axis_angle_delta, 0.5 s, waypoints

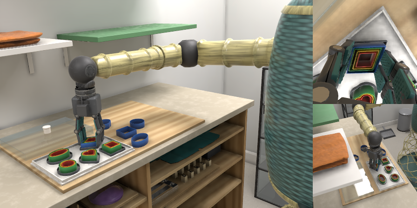R 730 125 47, 0 0 -100, -93 -38 0, 49. Camera 47 834 469, 49 -82 -31, -86 -50 -4

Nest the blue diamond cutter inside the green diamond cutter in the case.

position: 0.0 0.0 -0.1; gripper: 6.3
